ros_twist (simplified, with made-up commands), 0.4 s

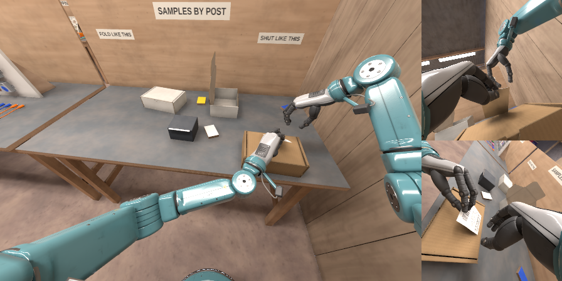R 638 -239 952, 6 -3 -100, 42 91 0, 29, tips 15 25 125, 21 69 125, 4 68 126. L 572 -182 922, 71 -60 -37, -46 1 -89, 0, tips 15 -41 123, 21 -52 125, 4 -53 124. Base. Head 8 45. Camera 187 11 1273, 70 10 -71, 14 -99 0

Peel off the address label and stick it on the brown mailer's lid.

right_twist: {linear: {x: -0.001, y: 0.007, z: -0.006}, angular: {x: 0.00, y: 0.00, z: 0.00}}
right_gripper: {position: 0.029}
right_thumb: {thumb_x: 0.000, thumb_y: 0.000, thumb_z: 0.000}
right_index: {index_x: 0.000, index_y: 0.000, index_z: 0.000}
right_middle: {middle_x: 0.000, middle_y: 0.000, middle_z: 0.000}
left_twist: {linear: {x: -0.030, y: 0.002, z: -0.062}, angular: {x: 0.00, y: 0.00, z: 0.00}}
left_gripper: {position: 0.001}
left_thumb: {thumb_x: 0.000, thumb_y: 0.000, thumb_z: 0.000}
left_index: {index_x: 0.000, index_y: 0.000, index_z: 0.000}
left_middle: {middle_x: 0.000, middle_y: 0.000, middle_z: 0.000}
cmd_vel: {linear: {x: 0.000, y: 0.000}, angular: {z: 0.000}}
head: {pan: 0.00, tilt: 0.00}
